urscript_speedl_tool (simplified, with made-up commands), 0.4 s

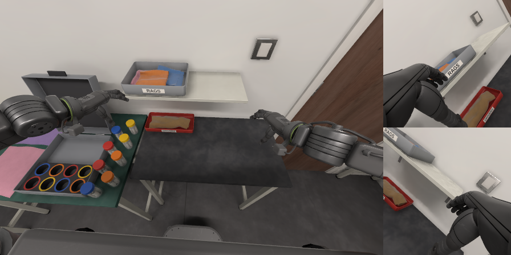R 226 383 301, -19 93 32, -15 -35 93, 79, tips 12 -7 104, 18 86 105, 3 85 105, -11 86 102, -24 85 87. L -245 335 343, 28 90 35, -39 44 -81, 80, tips 12 7 104, 18 -85 105, 3 -86 105, -11 -85 102, -23 -85 88. Base. Camera 707, 0 78 63, 100 0 0

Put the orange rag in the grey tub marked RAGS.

halt
